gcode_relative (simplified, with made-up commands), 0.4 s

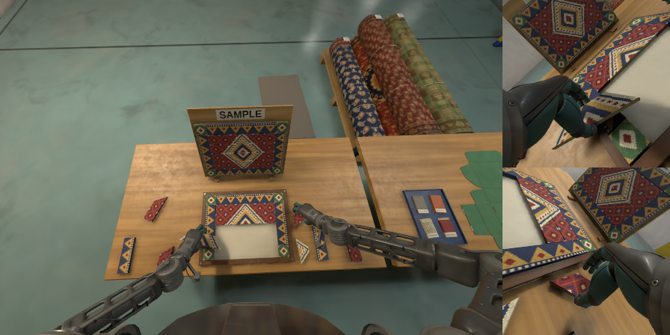R 293 -242 841, -1 0 -100, 80 60 0, 56, tips 15 12 125, 23 82 126, 6 82 126, -10 40 66. L 190 226 862, 0 0 -100, -98 21 0, 45, tips 15 -16 124, 23 -76 125, 6 -76 125, -10 -43 56. Base. Head 0 69. Camera 216 0 1688, 36 0 -93, 0 -100 0

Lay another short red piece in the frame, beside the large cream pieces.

T1 G91 G1 X0.0 Y0.0 Z0.0 A0.0 B0.0 C0.0 S55.8
T2 G91 G1 X7.8 Y-45.7 Z-0.1 A0.0 B0.1 C-30.6 S29.8
